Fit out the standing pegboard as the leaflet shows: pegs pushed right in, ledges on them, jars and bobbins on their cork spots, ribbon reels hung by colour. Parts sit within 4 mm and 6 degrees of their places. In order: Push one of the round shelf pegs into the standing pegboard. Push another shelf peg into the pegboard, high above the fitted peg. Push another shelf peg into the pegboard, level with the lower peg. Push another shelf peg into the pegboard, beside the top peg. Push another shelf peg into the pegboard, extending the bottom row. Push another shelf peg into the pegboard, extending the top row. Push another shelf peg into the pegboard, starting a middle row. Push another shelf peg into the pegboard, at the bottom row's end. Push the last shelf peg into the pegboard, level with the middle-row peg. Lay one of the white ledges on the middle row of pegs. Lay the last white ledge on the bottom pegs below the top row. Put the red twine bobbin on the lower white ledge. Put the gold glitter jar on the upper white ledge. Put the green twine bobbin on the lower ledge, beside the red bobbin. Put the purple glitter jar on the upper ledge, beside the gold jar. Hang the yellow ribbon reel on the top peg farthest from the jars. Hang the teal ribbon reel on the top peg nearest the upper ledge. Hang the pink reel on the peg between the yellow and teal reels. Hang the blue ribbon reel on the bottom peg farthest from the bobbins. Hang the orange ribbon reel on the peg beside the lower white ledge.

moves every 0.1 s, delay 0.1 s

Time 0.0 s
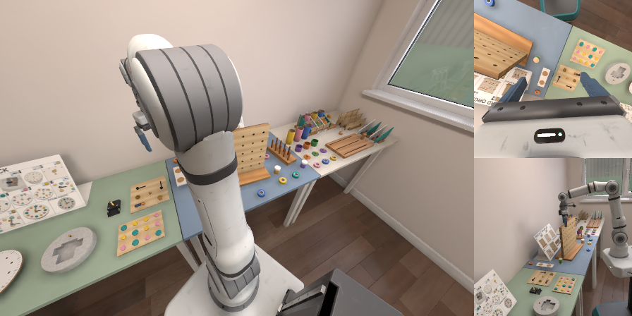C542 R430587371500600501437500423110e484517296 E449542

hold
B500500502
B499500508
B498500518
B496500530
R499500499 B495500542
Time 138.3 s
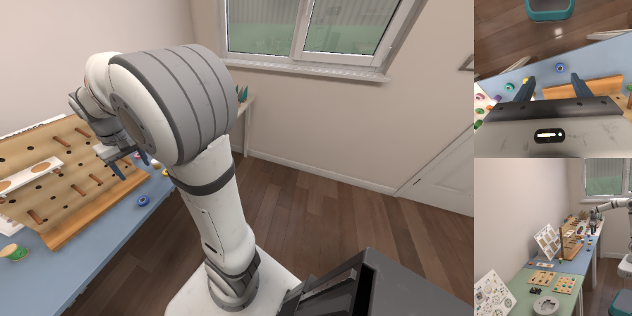C542 R410599345500600500440500420073e482517290 E449542

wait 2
E507499
E528497
E561493
E594489
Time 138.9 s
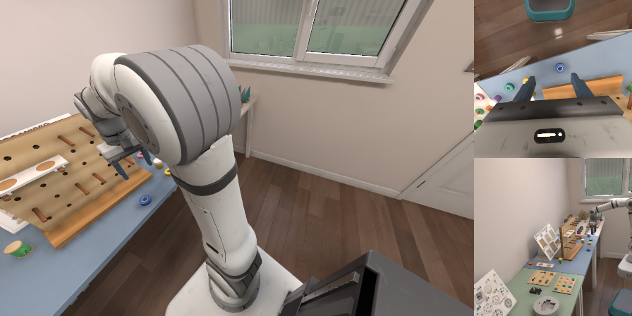C541 R422599353500600500432500427073e488517292 E455542

E618486
E626485
E616486
E590489
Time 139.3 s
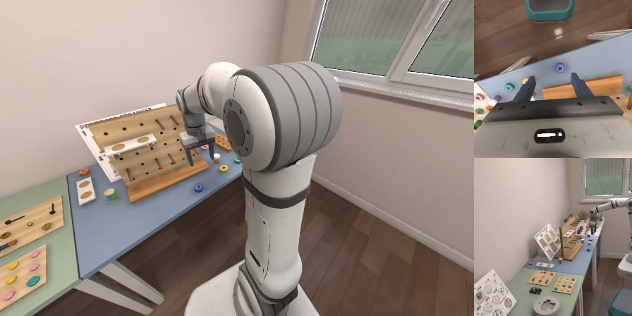C538 R483600373500600500407500464073e515518289 E481539

E554493
hold
hold
hold
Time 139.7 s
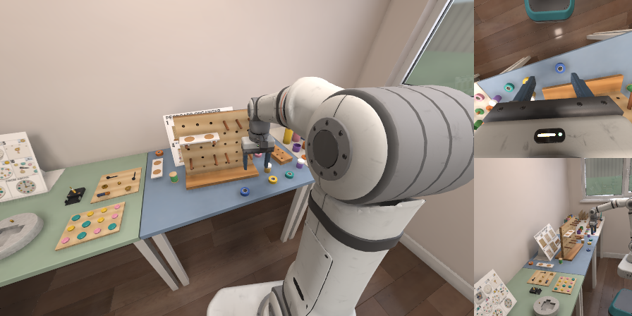C536 R518601371500600500401500487073e529519282 E495537

hold
hold
hold
R491502502502501500506
R479504506504501500500
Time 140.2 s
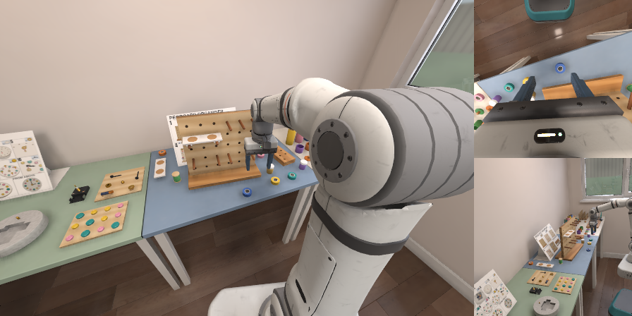C536 R517601372500600501401500489073e529519282 E495537

R463506511508502499500
R450508515511503499500
R441510515512503499500
R438511515513503499500
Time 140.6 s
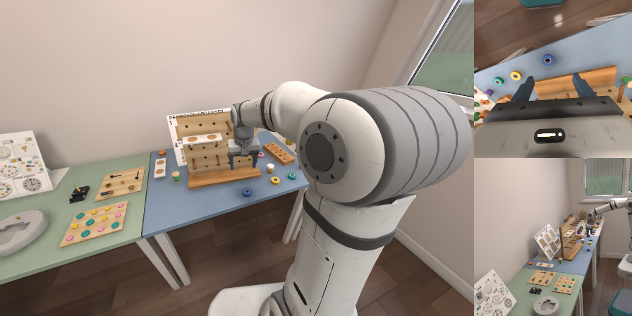C536 R497604377503599515400504493079e525520285 E495537

R436510514514503499500
R435509513515503500500
R435509513515502500500
R436510513514501499500
